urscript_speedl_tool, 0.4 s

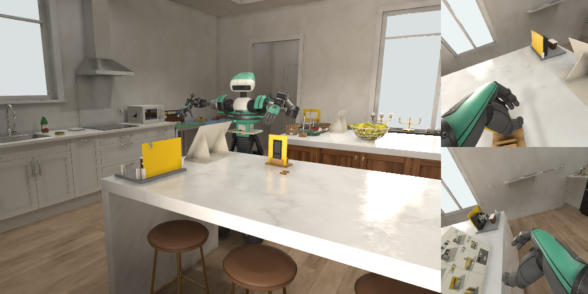R -275 228 2578, 40 65 -65, -85 0 -52, 60, tips 16 9 125, 24 84 125, 6 84 125, -10 40 66, -22 39 59. L 321 229 2132, -30 94 17, 48 0 88, 23, tips 15 -27 124, 21 -64 126, 4 -65 125, -13 -64 122, -28 -66 109. Base. Camera 519, 0 19 98, 100 0 0

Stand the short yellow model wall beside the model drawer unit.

speedl(in_tool([0.000, 0.000, 0.000, 0.00, 0.00, 0.00]), a=5) # right
rq_move(95) # right
set_thumb([0.000, 0.000, 0.000]) # right
set_index([0.000, 0.000, 0.000]) # right
set_middle([0.000, 0.000, 0.000]) # right
set_ring([0.000, 0.000, 0.000]) # right
set_little([0.000, 0.000, 0.000]) # right
speedl(in_tool([-0.181, -0.072, 0.019, -0.07, -0.54, 0.32]), a=5) # left
rq_move(210) # left
set_thumb([0.000, 0.002, 0.000]) # left
set_index([0.000, 0.001, -0.002]) # left
set_middle([0.000, 0.010, 0.000]) # left
set_ring([0.000, 0.007, 0.000]) # left
set_little([0.000, 0.000, 0.000]) # left
set_base([0.000, 0.000, 0.000])
